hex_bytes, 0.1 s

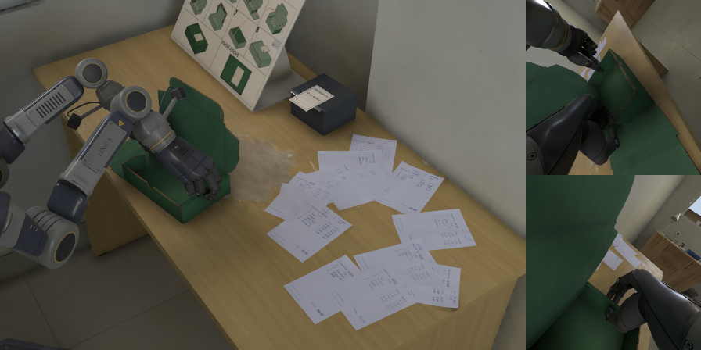R -118 1011 1072, 18 98 3, 82 -13 -56, 14, tips 14 31 123, 23 61 124, 6 59 123, -10 45 57, -22 42 51. L -237 1046 1222, 25 95 18, -75 7 65, 0, tips 16 -40 105, 19 -53 109, 7 -45 62, -10 -43 56, -22 -42 51. Base. Camera 1060, 0 67 74, 100 0 0

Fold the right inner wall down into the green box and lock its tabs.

7FD8167AD84B8297A3D0D8008008008008008008008128078007F980C8027F9813800800800800800800FFF800800800800800800800800800800800800800800800800800800
